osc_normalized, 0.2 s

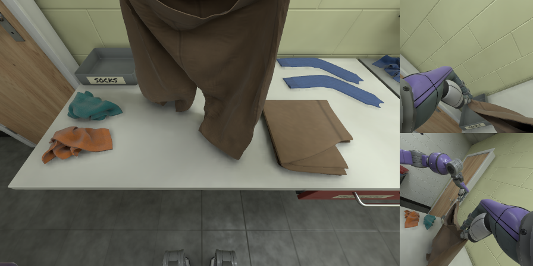R 484 -125 1226, 26 44 -86, 44 74 51, 0, tips 15 37 125, 22 52 126, 3 52 126, -13 47 122. L 614 181 1227, 34 9 -94, -91 -23 -35, 0, tips 13 -43 123, 21 -48 125, 6 -51 126, -13 -47 122. Base. Head 0 55. Camera 172 0 1259, 57 0 -82, 0 -100 0

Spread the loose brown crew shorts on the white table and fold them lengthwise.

[-0.021, 0.017, 0.091, 0.047, -0.030, -0.051, 1.00, 0.000, 0.000, 0.000, 0.000, 0.000, 0.000, 0.000, 0.000, 0.000, 0.000, 0.000, 0.000, 0.055, -0.026, 0.090, 0.003, -0.039, -0.107, 1.00, 0.000, 0.000, 0.000, 0.000, 0.000, 0.000, 0.000, 0.000, 0.000, 0.000, 0.000, 0.000, 0.000, 0.000, 0.000, 0.000, 0.000]
